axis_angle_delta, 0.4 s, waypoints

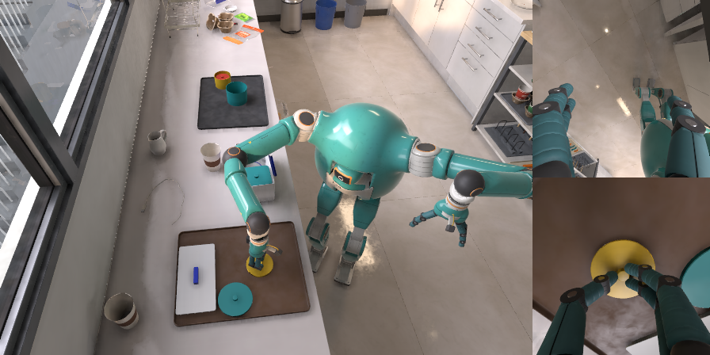R 590 -186 858, 0 1 -100, 100 1 0, 9, tips 0 -13 146, 12 13 147, -12 13 147. L 361 325 1064, 0 0 -100, 0 -100 0, 126, tips 0 75 145, 12 -74 147, -12 -74 147. Base. Camera 1152 105 2025, -60 -28 -75, -43 91 0

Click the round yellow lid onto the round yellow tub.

right position: 0.0 -0.1 0.0; gripper: 0.0; thumb: 0.0 1.8 -1.0; index: 0.0 -1.7 -0.7; middle: 0.0 -1.6 -0.7
left position: 0.1 0.0 0.0
base: 0.0 0.0 0.0
